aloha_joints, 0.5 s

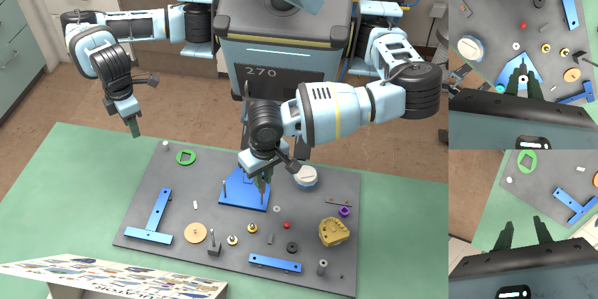R joints 127 69 -85 117 -77 103 -85, 411 -343 1084, 0 0 -100, 71 70 0, 43. L joints 132 14 -104 92 -71 81 -61, 477 18 1032, 0 0 -100, 70 -71 0, 17. Torso joints 439. Base. Camera 1042 96 1843, -61 -18 -77, -23 97 -5
[2.309, 0.244, -1.806, 1.606, -1.242, 1.418, -1.068, 0.16, 2.212, 1.201, -1.481, 2.041, -1.347, 1.805, -1.478, 0.39, 0.439, 0.000, 0.000, 0.000]

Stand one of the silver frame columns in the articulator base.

[2.287, 0.244, -1.819, 1.614, -1.265, 1.398, -1.061, 0.10, 2.211, 1.201, -1.481, 2.041, -1.347, 1.805, -1.479, 0.39, 0.439, 0.000, 0.000, 0.000]
